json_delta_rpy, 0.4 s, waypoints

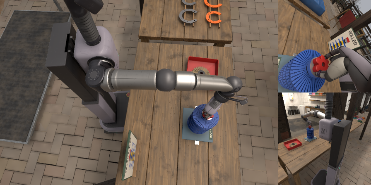R 562 -284 256, 0 -1 -100, -75 -66 0, 19, tips 10 18 104, 14 62 105, 6 38 53, -9 36 47. Base. Camera 282 -510 1141, -6 38 -92, 100 -3 -8

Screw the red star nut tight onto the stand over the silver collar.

{"arm": {"position": {"x": -0.6, "y": -0.1, "z": -0.1}, "rotation": {"roll": 0.1, "pitch": 0.1, "yaw": -4.8}, "grip": 0.05, "thumb": {"thumb_x": 16.0, "thumb_y": 40.0, "thumb_z": -20.0}, "index": {"index_x": 7.1, "index_y": -41.0, "index_z": -20.0}, "middle": {"middle_x": 0.0, "middle_y": 0.0, "middle_z": -0.1}, "ring": {"ring_x": 0.0, "ring_y": 0.0, "ring_z": -0.1}}, "base": {"forward": 0.1, "left": -0.1, "turn_left": 0.0}}
